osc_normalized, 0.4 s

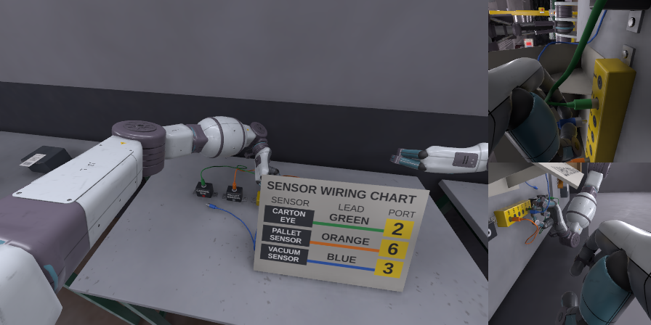R 753 -310 254, 74 38 -55, -35 92 17, 15, tips 24 34 133, 26 83 136, 8 54 93. L 679 21 75, -20 -82 -54, 98 -13 -16, 0, tips 25 -42 133, 27 -70 135, 9 -56 79. Base. Head 16 41. Camera 171 24 646, 72 21 -66, 28 -96 0

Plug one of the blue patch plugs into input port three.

[0.000, 0.000, 0.000, 0.000, 0.000, 0.000, 0.75, 0.000, 0.000, 0.000, 0.000, 0.000, 0.000, 0.000, 0.000, 0.000, 0.003, -0.003, -0.001, 0.000, 0.000, 0.000, 1.00, 0.001, 0.030, 0.013, 0.000, -0.024, 0.019, 0.000, 0.000, 0.000, 0.000, 0.000, 0.000, 0.000, 0.000]
